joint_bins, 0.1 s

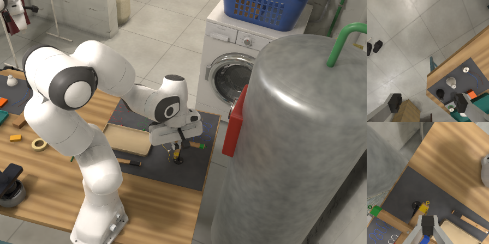R joints -44 -24 16 166 -11 44 -62, 317 -542 186, -21 -15 -96, -64 76 2, 0. L joints -64 68 85 96 -69 79 -188, 722 419 227, 6 -2 -100, -62 -79 -2, 80. Camera -525 -775 1218, 68 17 -72, 32 -95 7

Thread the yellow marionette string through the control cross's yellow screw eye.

128 128 128 128 128 128 128 0 128 128 128 128 128 128 128 255
